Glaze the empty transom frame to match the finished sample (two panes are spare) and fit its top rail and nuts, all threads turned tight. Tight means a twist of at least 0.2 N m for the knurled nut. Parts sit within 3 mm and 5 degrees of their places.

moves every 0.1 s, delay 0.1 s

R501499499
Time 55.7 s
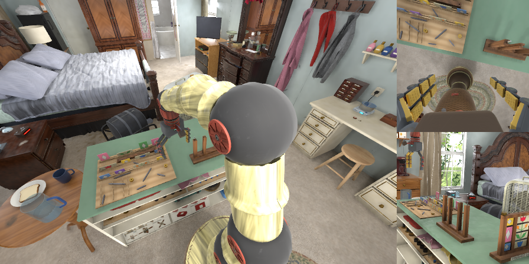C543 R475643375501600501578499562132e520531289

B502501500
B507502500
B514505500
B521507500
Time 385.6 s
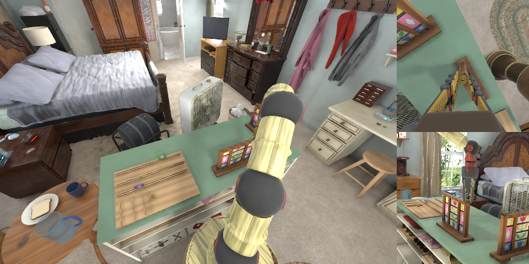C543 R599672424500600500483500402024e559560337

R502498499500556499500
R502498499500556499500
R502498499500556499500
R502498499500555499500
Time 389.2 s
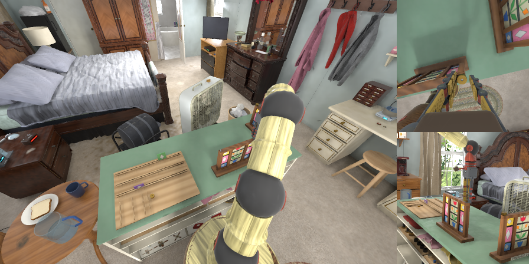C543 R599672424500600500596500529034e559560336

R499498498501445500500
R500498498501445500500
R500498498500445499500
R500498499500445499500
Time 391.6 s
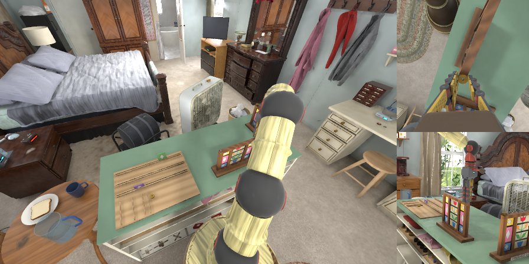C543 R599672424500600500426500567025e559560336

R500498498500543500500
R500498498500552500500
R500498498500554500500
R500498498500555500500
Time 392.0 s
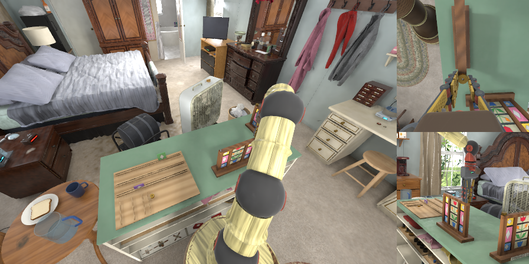C543 R599672424501600500469500595025e559559336

R500498499500555500500
R500498499500555500500
R500498499500555500500
R500498499500555501500
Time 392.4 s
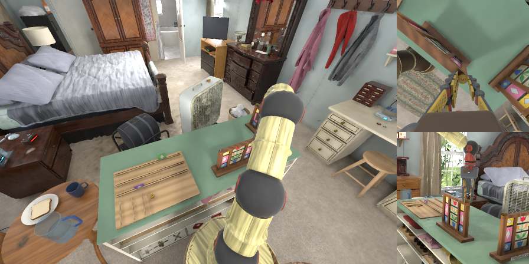C543 R599672424501600500548499588025e559559336

R500498500500555501500
R501498500500555500500
R501498500500555500500
R501498500501555500500
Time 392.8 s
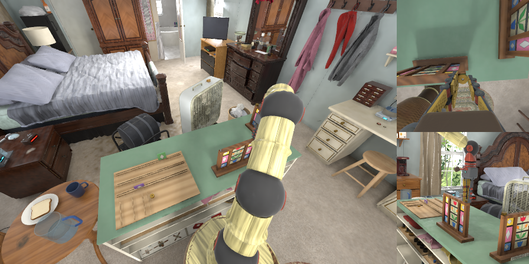C543 R599672424501600500597500526025e559560337

R501498499501555500500
R501498499500555500500
R501498499500555500500
R501498499500555500500
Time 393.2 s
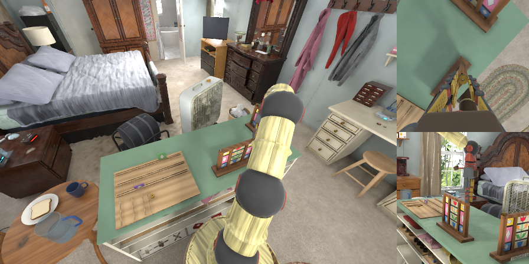C543 R599672424500600500586500448024e559560336

R501498499500555500500
R501498499500555500500
R501498499500554499500
R501498499500554499500
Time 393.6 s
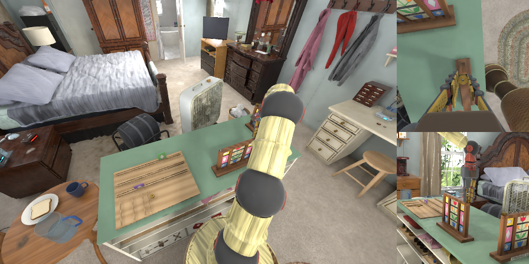C543 R599672424500600500522500402024e559560336

R501498499500555500500
R501498499500555500500
R501498499500555500500
R501498499500555500500
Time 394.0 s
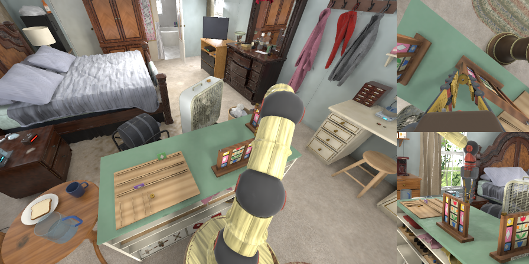C543 R599672424501600500445501417024e559560336

R501498499500555500500
R501498499500555500500
R501498499500551500500
R501498499500533500500
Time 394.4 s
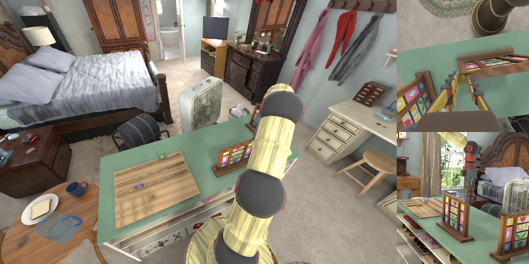C543 R599672424501600500402501482024e559560336

hold
hold
hold
R501498499500500500510
hold
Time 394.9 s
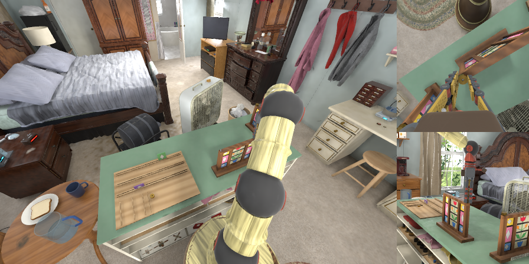C543 R599672424501600500401501512024e559560336

hold
hold
hold
hold
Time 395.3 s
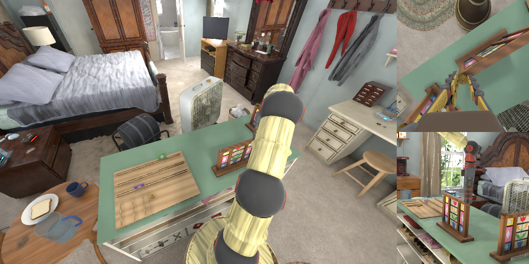C543 R599672424501600500401501512025e559560336

hold
R499498498
R499498498501487500500
R500498498501466500500
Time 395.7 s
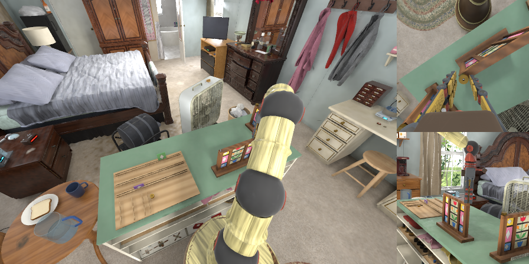C543 R599672424501600500401501512034e559560336

R500498498500451500500
R500498499500446500500
R500498499500445500500
R500498498500445500500
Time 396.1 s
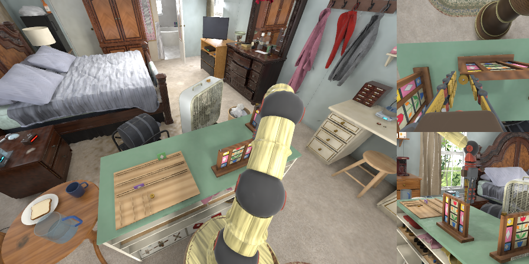C543 R599672424501600500413501452034e559560336

R500498498501445500500
R500498498501445500500
R500498498500445500500
R500498498500445499500
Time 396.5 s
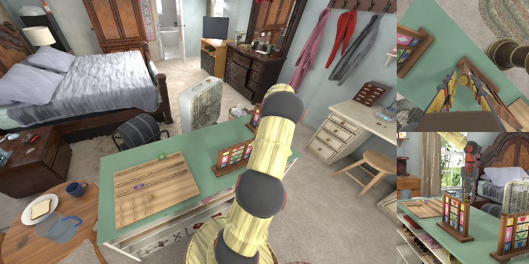C543 R599672424500600501475501403034e559560336

R500498499500445500500
R499498499500445500500
R500498499500445500500
R500498498500445500500
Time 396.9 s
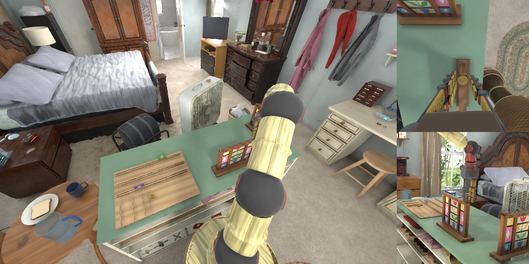C543 R599672424501600500553500415034e559560336

R500498498501446500500
R500498498501446500500
R500498498500445500500
R500498498500445499500
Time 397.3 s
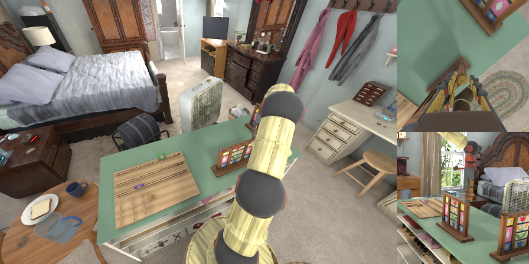C543 R599672424500600501598500479034e559560336

R499499499500445499500
R499498498500445500500
R500498499500445500500
R500498498501445500500
